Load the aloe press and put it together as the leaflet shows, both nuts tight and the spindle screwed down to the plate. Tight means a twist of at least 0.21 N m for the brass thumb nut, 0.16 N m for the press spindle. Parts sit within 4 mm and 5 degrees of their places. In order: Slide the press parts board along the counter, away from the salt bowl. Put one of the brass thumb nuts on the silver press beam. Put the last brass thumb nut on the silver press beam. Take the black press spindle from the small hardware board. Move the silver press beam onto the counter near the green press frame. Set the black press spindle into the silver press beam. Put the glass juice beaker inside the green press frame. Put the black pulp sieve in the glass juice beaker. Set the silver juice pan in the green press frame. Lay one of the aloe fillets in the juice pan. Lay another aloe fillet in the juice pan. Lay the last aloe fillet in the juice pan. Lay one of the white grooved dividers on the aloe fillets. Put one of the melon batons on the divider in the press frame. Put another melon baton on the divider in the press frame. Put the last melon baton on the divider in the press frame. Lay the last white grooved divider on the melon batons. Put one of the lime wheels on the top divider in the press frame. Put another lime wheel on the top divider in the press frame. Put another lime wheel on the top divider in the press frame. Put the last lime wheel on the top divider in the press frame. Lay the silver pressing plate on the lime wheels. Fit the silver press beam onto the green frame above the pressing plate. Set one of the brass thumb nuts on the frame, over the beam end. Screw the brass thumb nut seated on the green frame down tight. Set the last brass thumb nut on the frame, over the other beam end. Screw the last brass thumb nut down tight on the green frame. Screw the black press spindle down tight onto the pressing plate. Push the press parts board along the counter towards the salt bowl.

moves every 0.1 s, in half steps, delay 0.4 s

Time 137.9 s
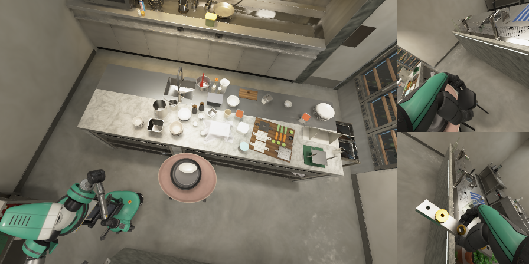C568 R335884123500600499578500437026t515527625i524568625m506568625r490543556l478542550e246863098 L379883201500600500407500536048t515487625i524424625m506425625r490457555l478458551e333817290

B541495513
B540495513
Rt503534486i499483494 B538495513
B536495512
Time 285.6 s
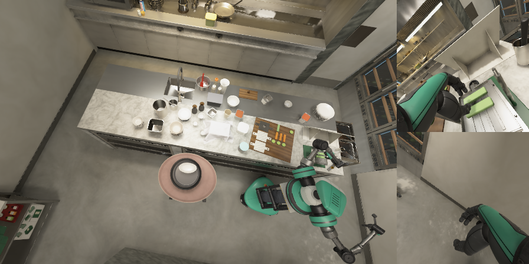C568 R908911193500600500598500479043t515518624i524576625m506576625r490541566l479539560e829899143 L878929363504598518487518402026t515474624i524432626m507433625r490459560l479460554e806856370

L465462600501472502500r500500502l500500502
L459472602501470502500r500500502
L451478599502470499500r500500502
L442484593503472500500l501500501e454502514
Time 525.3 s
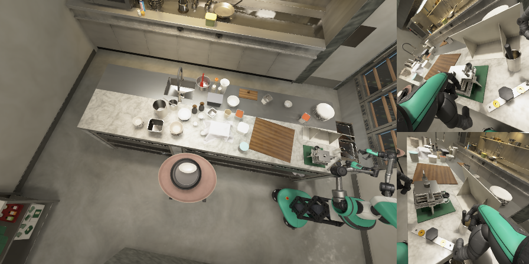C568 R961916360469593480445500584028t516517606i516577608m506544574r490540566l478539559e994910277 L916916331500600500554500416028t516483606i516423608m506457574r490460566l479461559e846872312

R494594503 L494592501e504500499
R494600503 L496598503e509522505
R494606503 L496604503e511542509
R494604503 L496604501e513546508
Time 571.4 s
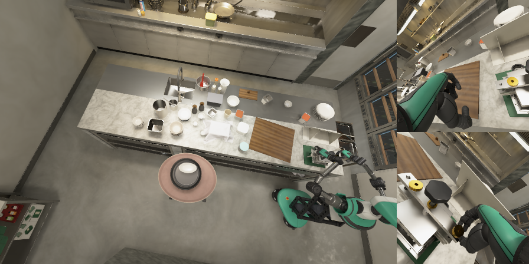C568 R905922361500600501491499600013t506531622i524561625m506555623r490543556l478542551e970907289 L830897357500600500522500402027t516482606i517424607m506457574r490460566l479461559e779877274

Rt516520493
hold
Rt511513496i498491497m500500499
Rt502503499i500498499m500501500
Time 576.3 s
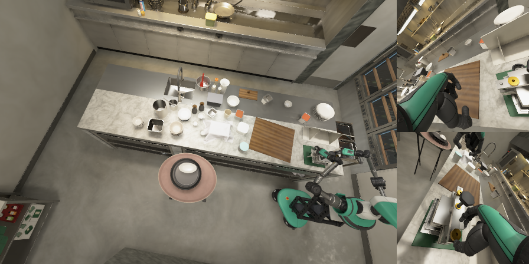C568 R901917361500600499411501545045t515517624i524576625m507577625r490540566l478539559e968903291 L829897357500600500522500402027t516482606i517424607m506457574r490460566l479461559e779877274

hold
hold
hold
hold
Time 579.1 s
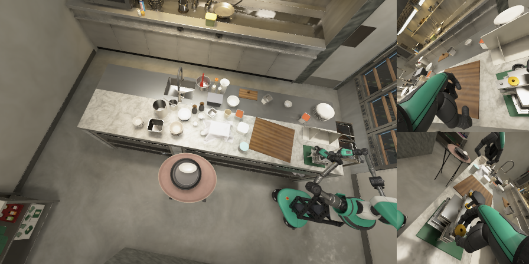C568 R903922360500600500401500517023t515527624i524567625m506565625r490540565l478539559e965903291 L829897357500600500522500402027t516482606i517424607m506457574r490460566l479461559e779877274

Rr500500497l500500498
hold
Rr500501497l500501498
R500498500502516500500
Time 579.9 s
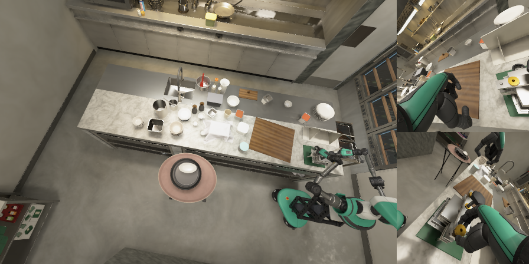C568 R903922360500600500401500517021t515528624i524565625m507564625r491541558l479540553e965903291 L829897357500600500522500402027t516482606i517424607m506457574r490460566l479461559e779877274

R498500498500576500500t509523493r500501499l500500499
R498498498500576500500
R498498498500576500500t513523493r500501499
R494498497500574500500
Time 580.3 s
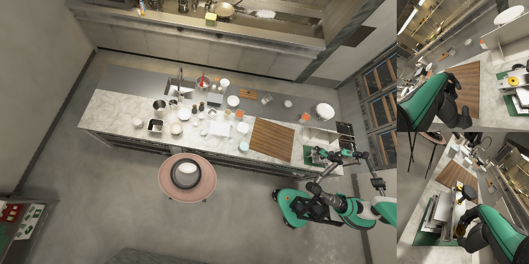C568 R903922360500600500418500557020t510529623i524564625m507563625r490542557l478542552e971907289 L830897357500600500522500402027t516482606i517424607m506457574r490460566l479461559e779877274

R492498497500574500500t514522493i498488496m499492497
R489498495500560500500
R487498496500532500500t515521492i498487495m499498499
R486498498
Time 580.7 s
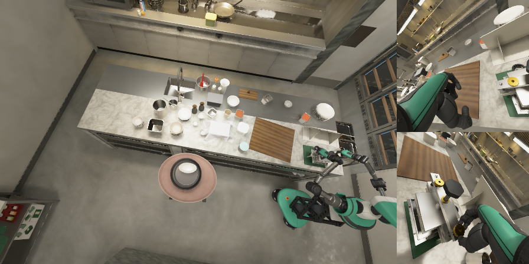C568 R904922361500600500458500591017t508530623i524565625m507560624r490543556l478541551e973908288 L830897357500600500522500402027t516482606i517424607m506457574r490460566l479461559e779877274

Rt517520493
hold
R496500499500500500500t518520493m500499500
hold
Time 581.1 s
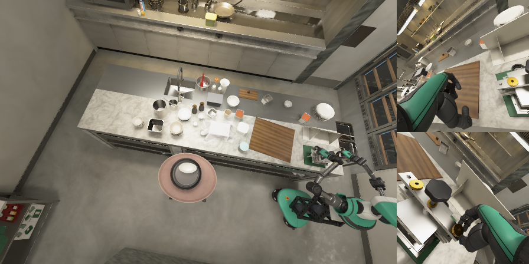C568 R905922361500600500491500600012t508533622i524564625m506556623r490543556l478541551e970908289 L830897357500600500522500402027t516482606i517424607m506457574r490460566l479461559e779877274

Rt517519493i498488496m500497498
R486498500t514518493
Rt511515495i498490497m500498499
Rt505507498i499496499m500501501
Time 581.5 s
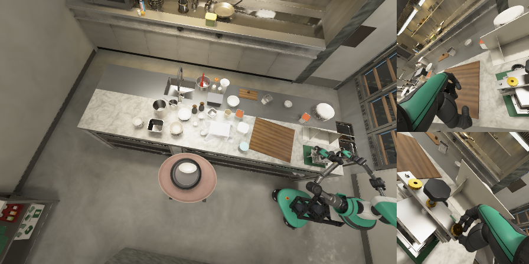C568 R906922361500600501491499600011t512533623i523563624m505555622r490543556l478541551e970908289 L830897357500600500522500402027t516482606i517424607m506457574r490460566l479461559e779877274

Rt500499500i501500500m500502502
Ri501501500m500503501
Rt502499500i501502500m500504501
Rt504499500i500503500m500504500
Rt505497500i500505500m500506500
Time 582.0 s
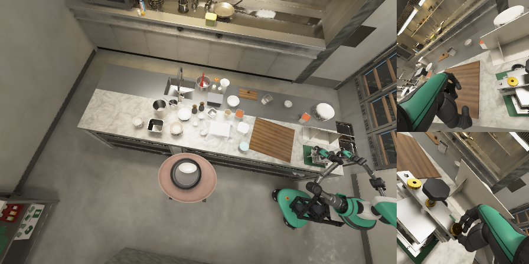C568 R906922361500600501491499600010t511533623i523563624m505553621r490543556l478541551e970908289 L830897357500600500522500402027t516482606i517424607m506457574r490460566l479461559e779877274

Rt507490501i500511501m500515502r500499502l500499501
Rt508489501m501515503r500498506l501498505
Rt506491501i500505500m501511502r500499504l501499504
Rt501497501i500499500r500499506l501499506
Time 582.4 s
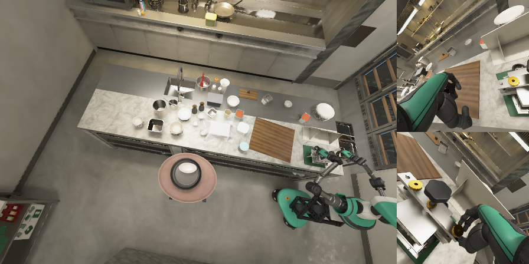C568 R905922361500600501491499600018t508529623i524566624m505557622r490543556l478541551e970908289 L829897357500600500522500402027t516482606i517424607m506457574r490460566l479461559e779877274

Rt499501500i500499500m500502500r500499505
Rt498502500r500499505l500499504
R496486499r500500502l500500502
R490470497r500500501
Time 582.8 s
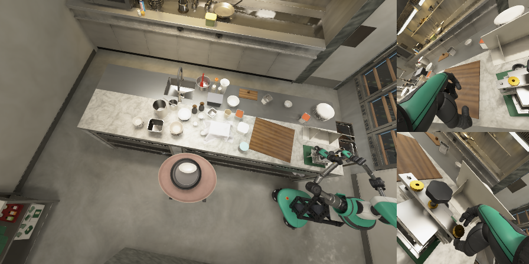C568 R904922361500600501491499600042t516517624i524576625m506573625r490541560l479540555e970908289 L829897357500600500522500402027t516482606i517424607m506457574r490460566l479461559e779877274

R490460497
R494462499
R500476498
hold
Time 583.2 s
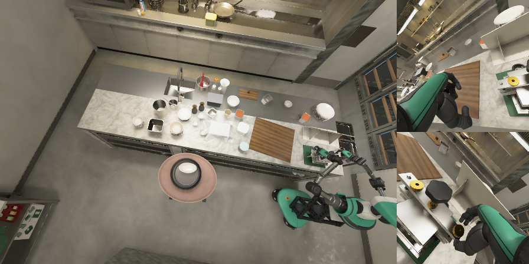C568 R904921361500600500491500600042t515518624i524575625m506575625r490540566l479539559e970907289 L830897357500600500522500402027t516482606i517424607m506457574r490460566l479461559e779877274

R502498500
hold
hold
R500516498
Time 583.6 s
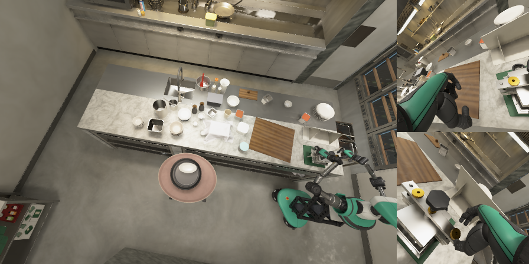C568 R903915360500600500491500600042t515518624i524575625m506575625r490540566l479539560e968904291 L829897357500600500522500402027t516482606i517424607m506457574r490460566l479461559e779877274

R500532498
R502540498
R502534498
R502522498
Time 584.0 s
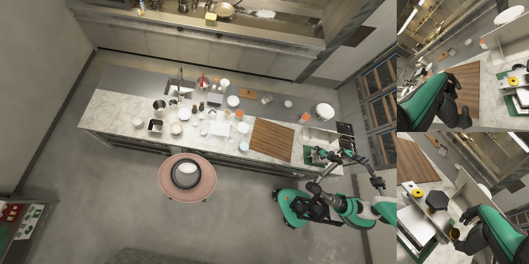C568 R903914360500600500491500600042t515518624i524575625m506575625r490540566l479539560e968904291 L830897357500600500522500402027t516482606i517424607m506457574r490460566l479461559e779877274

R500508498
R500500498500498498500
Rt500503500i500498500m500498500
Rt500505500i500495500m500496500
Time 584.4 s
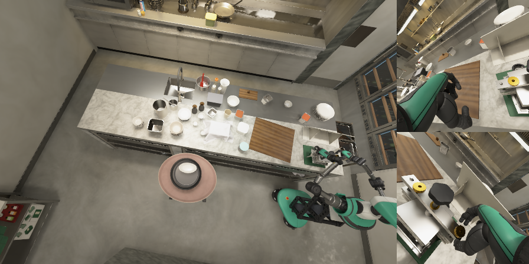C568 R903921360500600500491500600042t515518624i524575625m506575625r490540566l479539560e969908289 L830897357500600500522500402027t516482606i517424607m506457574r490460566l479461559e779877274

Rt500505500m500496500
Rt500504500i500495500m500496500
Rt500504500i500495500m500496500
Rt500504500i500495500m500496500
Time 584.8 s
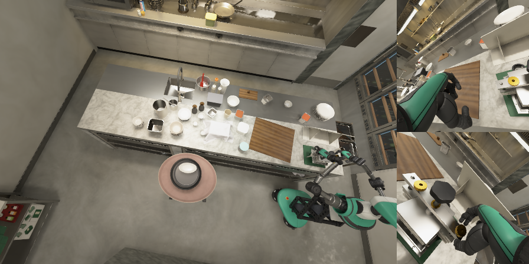C568 R903922360501600500490500599039t515520624i524574625m506574625r490540566l479539560e969908289 L829897357500600500522500402027t516482606i517424607m506457574r490460566l479461559e779877274

Rt500504500i500495500m500496500
Rt500499500i500499500m500496500
Rt500501500i500499500m500501500
Rt501511497i499495498m500497498r500500499l500500499
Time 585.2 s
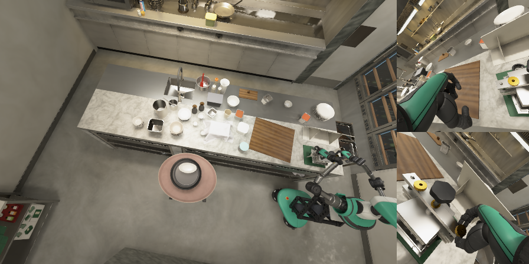C568 R903922360501600500490500599028t515525624i524567625m506568625r490540566l479539560e969908289 L830897357500600500522500402027t516482606i517424607m506457574r490460566l479461559e779877274

Rt502521494i499490497m500493497r500500497l501500497
Rt502523493i498489497m500490497
Ri498489497r500500497l501501497
Rt501522493i498488496m499490496r500500497
Rr500500497l500500498
Rt501523492r500500497l500500498
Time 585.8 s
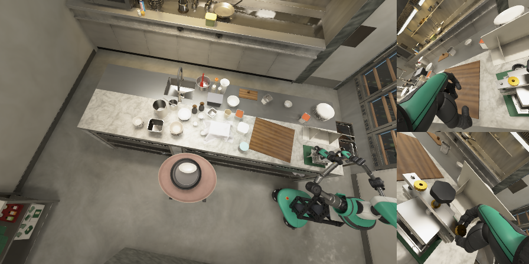C568 R903922360501600500490500599022t516528624i524565625m506566624r490540564l479539558e969908289 L829897357500600500522500402027t516482606i517424607m506457574r490460566l479461559e779877274

Rl500500498
Rt502524492r500501497l500501498
R500498502500516500500i499487496m500490496l500501498
R500498502500544500500e481478511
R500498502500566500500r500501499l500501499e476452517
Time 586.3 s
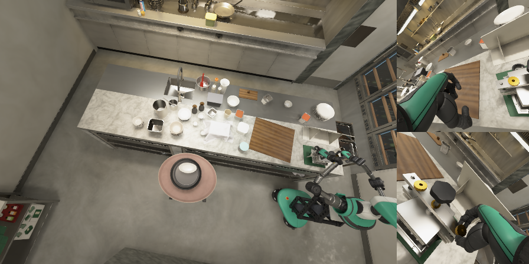C568 R903922360501600500490500599022t515528624i523564625m505565624r490540560l479540555e969908289 L829897357500600500522500402027t516482606i517424607m506457574r490460566l479461559e779877274

R500498502500574500500e470434520
R502498502500576500500e464432517
R502498502500576500500t509524492i497490497m500489496r499501499l500500499e453432514
R504498501500576500500e443434512
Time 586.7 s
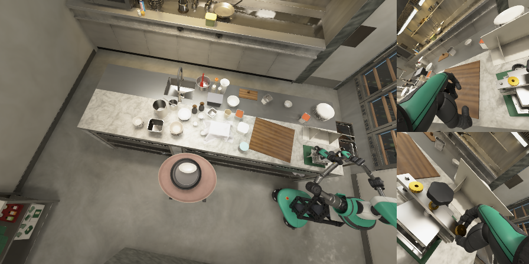C568 R903922360501600500497500600021t515528624i524564625m505565624r490541557l479541552e967907290 L830897357500600500522500402027t516482606i517424607m506457574r490460566l479461559e779877274

R504498501500576498500t513524492r499502499e436440504
R506498501500562498500e442454502
R498500500500476502500t516525491i497489496r500501500e520518499
hold
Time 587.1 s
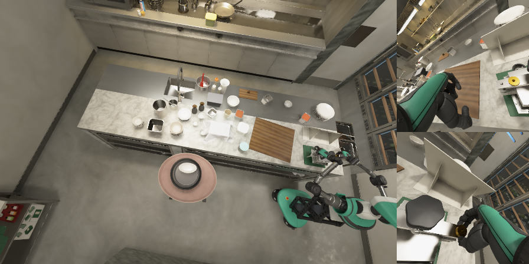C568 R902922360500600500551500586020t508529623i525562625m506566625r490542556l478542551e960894293 L829897357500600500522500402027t516482606i517424607m506457574r490460566l479461559e779877274

hold
Rt512525491i497486495m500494497
R493500505
R496500503500500500500
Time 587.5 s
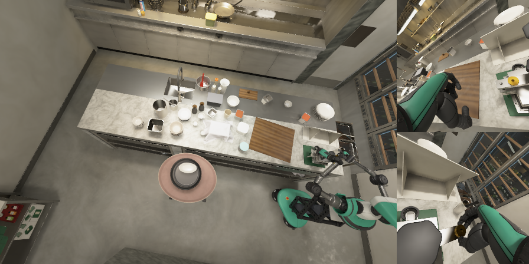C568 R903922360501600499573500568019t508529623i525564625m506563624r490543556l478542551e954887294 L829897356500600500522500402027t516482606i517424607m506457574r490460566l479461559e779877274

hold
Rt513525491i497485495m500494498
hold
Rt509517495i498490497m500496499
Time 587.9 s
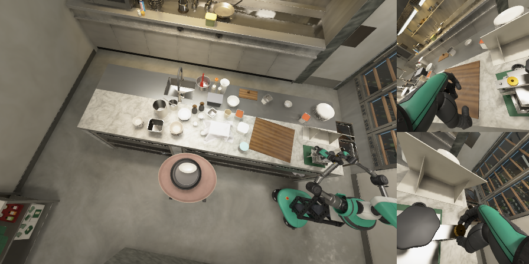C568 R903922360500600500564500577020t512528624i524564625m505562624r490543556l478542551e957890294 L830897356500600500522500402027t516482606i517424607m506457574r490460566l479461559e779877274

Rt502504499i500498499m500499499
Rt500499500i500501500m500501500
Rt500499500i500501500m500501500
Rt501499500i500502500m500502500
Rt501499500i500503500m500503500
Rt503494500i500507500m500508500r500499502l500499501
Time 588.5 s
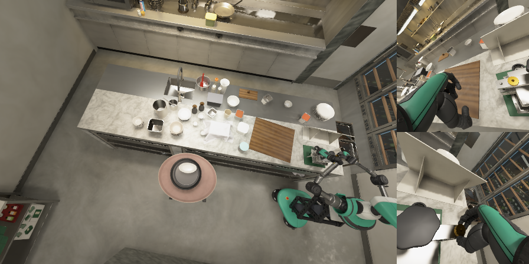C568 R903922360500600500564500577021t512528624i524565625m505562624r490543556l478542551e958890294 L830897356500600500522500402027t516482606i517424607m506457574r490460566l479461559e779877274

Rt504490500i500509500m501514501r500498505l501498505
Rt503492500m501510501r500499504l501499504
Rt502497500m501504501r500497504l501498504
Rr500498504l500499504
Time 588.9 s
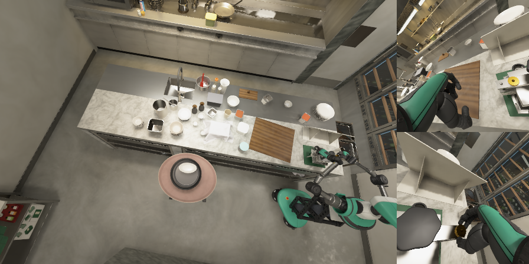C568 R903922360500600500564500577026t511525624i524567625m505565624r490543556l478542551e957890294 L829897357500600500522500402027t516482606i517424607m506457574r490460566l479461559e779877274

Rl500500504
Rr500500502
Rr500500502
hold
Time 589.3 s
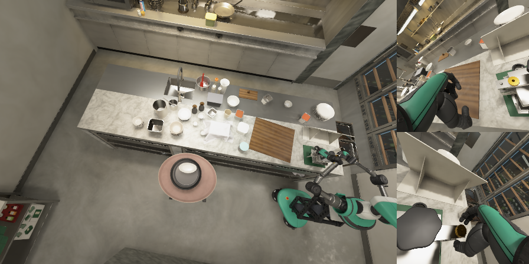C568 R903922360500600500564501577045t515516624i524576625m506577625r490541561l479539555e957890294 L829897357500600500522500402027t516482606i517424607m506457574r490460566l479461559e779877274

hold
R498484500r500501501e500480500
R496468503500496500500e500464500
R498468502500486500500e512468498
R502482500500474500500
